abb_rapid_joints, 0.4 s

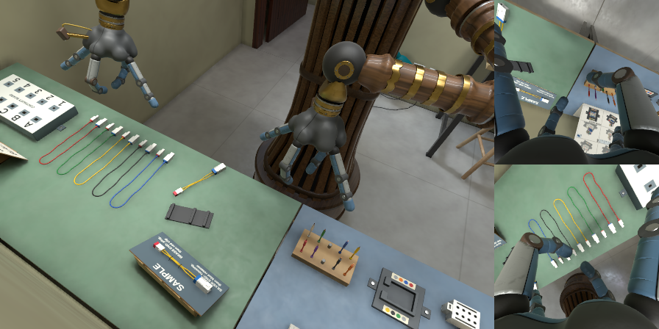R joints 72 105 -101 107 86 -62 -154, 716 -488 1014, 33 -7 -94, -93 -21 -31, 29, tips 0 -24 162, 146 0 158, 0 24 163, -144 0 159. L joints 40 85 -88 116 73 -90 53, 665 104 985, 25 -1 -97, -90 37 -23, 60, tips 0 40 179, 146 0 158, 0 -40 179, -146 0 157. Torso joints 292. Base. Camera 1151 198 1577, -57 -29 -77, -51 86 6
T_ROB_R: MoveAbsJ [72.1,105.0,-100.9,106.5,85.9,-61.6,-153.8], vmax, fine, tool0;
T_ROB_R: g_MoveTo 29.1;
T_ROB_R: Set_thumb [0.0,-24.4,162.5];
T_ROB_R: Set_index [145.8,-0.2,157.8];
T_ROB_R: Set_middle [-0.2,24.3,163.0];
T_ROB_R: Set_ring [-144.0,-0.1,159.4];
T_ROB_L: MoveAbsJ [40.4,85.2,-87.7,116.2,72.8,-89.6,53.3], vmax, fine, tool0;
T_ROB_L: g_MoveTo 59.9;
T_ROB_L: Set_thumb [0.0,39.7,178.7];
T_ROB_L: Set_index [146.0,0.0,157.6];
T_ROB_L: Set_middle [-0.2,-39.8,178.9];
T_ROB_L: Set_ring [-146.2,0.0,157.5];
Set_torso [291.9];
Set_base [0.0,0.0,0.0];

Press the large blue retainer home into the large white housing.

T_ROB_R: MoveAbsJ [72.0,104.8,-101.1,106.5,85.6,-61.4,-153.7], vmax, fine, tool0;
T_ROB_R: g_MoveTo 29.0;
T_ROB_R: Set_thumb [0.0,-23.6,162.4];
T_ROB_R: Set_index [145.8,-0.2,157.9];
T_ROB_R: Set_middle [-0.2,24.4,162.9];
T_ROB_R: Set_ring [-146.6,-0.1,156.9];
T_ROB_L: MoveAbsJ [51.6,85.9,-86.9,120.3,71.4,-88.2,46.4], vmax, fine, tool0;
T_ROB_L: g_MoveTo 60.2;
T_ROB_L: Set_thumb [0.0,40.1,178.5];
T_ROB_L: Set_index [145.3,0.0,158.3];
T_ROB_L: Set_middle [-0.9,-40.0,179.6];
T_ROB_L: Set_ring [-146.2,0.0,157.7];
Set_torso [294.8];
